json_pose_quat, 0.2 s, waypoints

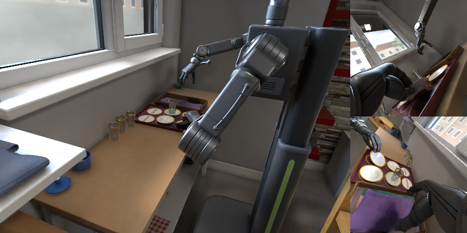R 436 -332 151, 0 0 -100, 57 82 0, 70, tips 13 -2 105, 20 80 106, 6 81 105, -8 34 55, -18 33 50. L 334 -35 52, 57 -53 -63, -47 42 -78, 0, tips 13 -36 103, 17 -47 105, 4 -47 104, -10 -48 103, -23 -46 92. Base. Camera 107 874 514, 28 -86 -43, -94 -34 5
{"right": {"position": [0.436, -0.332, 0.151], "rotation": [0.000, -0.301, -0.954, -0.001], "gripper": 0.070, "thumb": [0.013, -0.002, 0.105], "index": [0.020, 0.080, 0.106], "middle": [0.006, 0.081, 0.105], "ring": [-0.008, 0.034, 0.055], "little": [-0.018, 0.033, 0.050]}, "left": {"position": [0.334, -0.035, 0.052], "rotation": [0.172, -0.366, 0.825, -0.395], "gripper": 0.000, "thumb": [0.013, -0.036, 0.103], "index": [0.017, -0.047, 0.105], "middle": [0.004, -0.047, 0.104], "ring": [-0.010, -0.048, 0.103], "little": [-0.023, -0.046, 0.092]}, "base": [0.000, 0.000, 0.000]}

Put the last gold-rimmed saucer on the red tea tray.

{"right": {"rotation": [0.001, -0.306, -0.952, -0.001], "thumb": [0.013, -0.001, 0.105], "index": [0.020, 0.079, 0.106], "middle": [0.006, 0.080, 0.105]}, "left": {"position": [0.330, -0.032, 0.046], "rotation": [0.160, -0.371, 0.839, -0.363], "thumb": [0.013, -0.041, 0.101], "index": [0.017, -0.038, 0.101], "middle": [0.003, -0.045, 0.102], "ring": [-0.010, -0.046, 0.102], "little": [-0.023, -0.047, 0.092]}}
